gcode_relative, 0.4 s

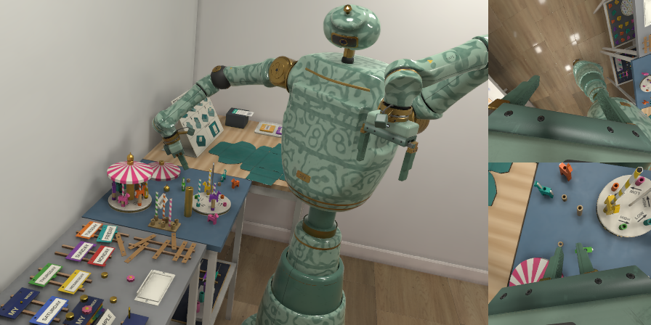R 223 -556 96, -39 21 -90, 45 89 1, 25. L 300 350 502, 0 0 -100, 0 -100 0, 110. Base. Camera 1250 880 948, -62 -66 -42, -76 65 11

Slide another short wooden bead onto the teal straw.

T1 G91 G1 X-8.6 Y-25.4 Z-23.4 A1.7 B3.3 C-3.9 S25.3
